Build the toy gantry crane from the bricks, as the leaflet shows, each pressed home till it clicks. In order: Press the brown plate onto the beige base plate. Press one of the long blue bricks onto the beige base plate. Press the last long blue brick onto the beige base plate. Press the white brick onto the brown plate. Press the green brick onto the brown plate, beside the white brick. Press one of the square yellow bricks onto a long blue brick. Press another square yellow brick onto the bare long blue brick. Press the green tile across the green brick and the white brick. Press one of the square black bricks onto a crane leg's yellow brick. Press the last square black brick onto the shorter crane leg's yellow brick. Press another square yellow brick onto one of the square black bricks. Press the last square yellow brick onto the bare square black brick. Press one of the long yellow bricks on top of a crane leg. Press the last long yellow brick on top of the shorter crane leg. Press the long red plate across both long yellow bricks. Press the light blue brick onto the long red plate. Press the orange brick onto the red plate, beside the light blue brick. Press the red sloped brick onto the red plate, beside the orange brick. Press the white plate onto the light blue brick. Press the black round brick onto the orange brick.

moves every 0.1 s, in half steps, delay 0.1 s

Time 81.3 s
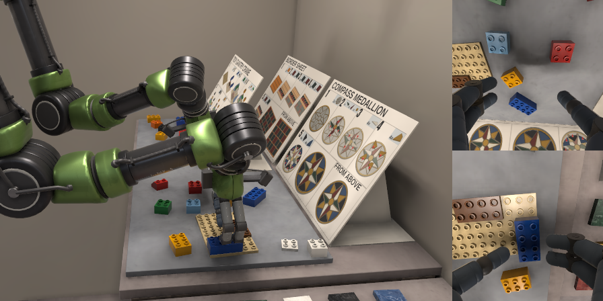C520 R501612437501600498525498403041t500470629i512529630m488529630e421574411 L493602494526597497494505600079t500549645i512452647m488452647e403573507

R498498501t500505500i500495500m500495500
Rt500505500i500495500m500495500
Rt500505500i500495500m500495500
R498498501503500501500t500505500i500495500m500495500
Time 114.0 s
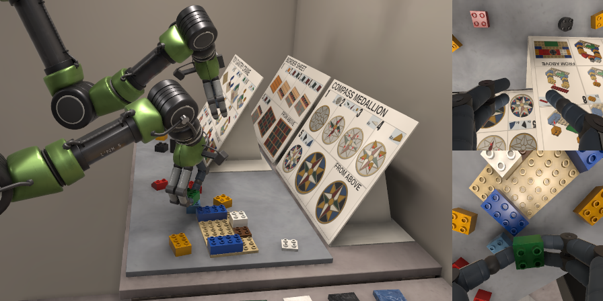C520 R485608464499600501455500411025t500480627i512522630m488522630e403577412 L496575531526596514490488599047t500533645i512469647m488468647e411571513

R575478446499534498500
R554484462499526498500t500518490i500482491m500482491
R535490476499518498500
R516494488
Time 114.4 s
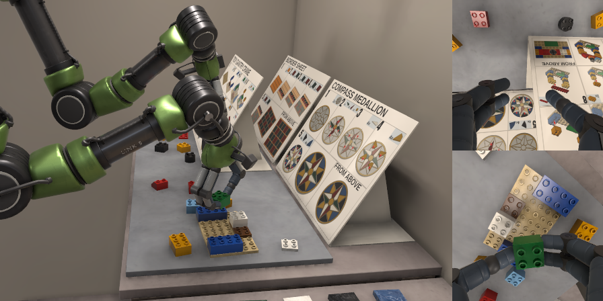C520 R500604454500600501435500424025t500480627i512522630m488522630e412576414 L496575530526596514490488599047t500533645i512469647m488468647e411571513

hold
hold
hold
B500501499
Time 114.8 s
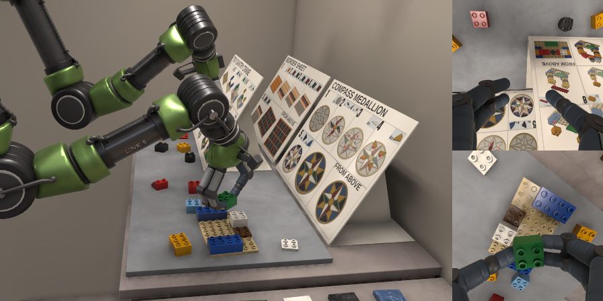C520 R502604453500600500433500426025t500480627i512522630m488522630e412576414 L495574530526596514490488599047t500533645i512469647m488468647e411571513

B499508495
B498521488
B497537479
B496549472
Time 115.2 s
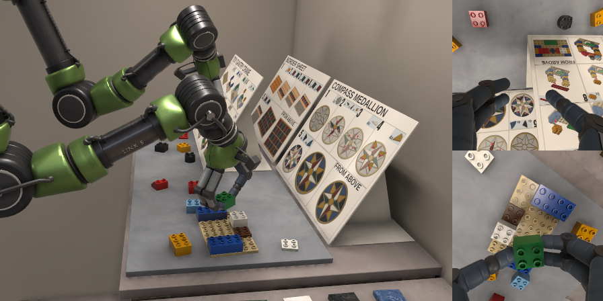C520 R500604454500600501431501428025t500480627i512522630m488522630e410576417 L496574531526595514492487599047t500533645i512469647m488468647e411571516

B496556467
L497500507 B496559466
Rt500518491i500482490m500482490 B496557467
B496549470
